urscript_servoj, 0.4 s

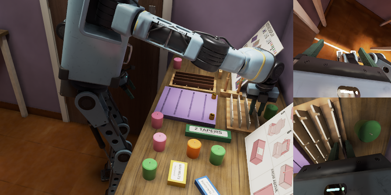R joints 86 29 -92 48 -95 72 -47, 601 -320 835, 0 0 -100, 92 -40 0, 22. L joints -36 8 -10 109 0 -25 3, 138 196 638, 52 -16 -84, -18 -98 7, 110. Torso joints 491. Base. Camera 4 -1076 1447, 14 82 -55, 99 -15 3
servoj([1.5085, 0.5141, -1.6052, 0.8423, -1.6543, 1.2580, -0.8153]) # right
rq_move(204) # right
servoj([-0.6319, 0.1398, -0.1829, 1.9002, -0.0078, -0.4436, 0.0516]) # left
rq_move(0) # left
set_torso([0.491])
set_base([0.000, 0.000, 0.0000])

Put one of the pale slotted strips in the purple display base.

servoj([1.5079, 0.5160, -1.6058, 0.8456, -1.6554, 1.2565, -0.8134]) # right
rq_move(255) # right
set_base([0.000, 0.000, 0.0001])
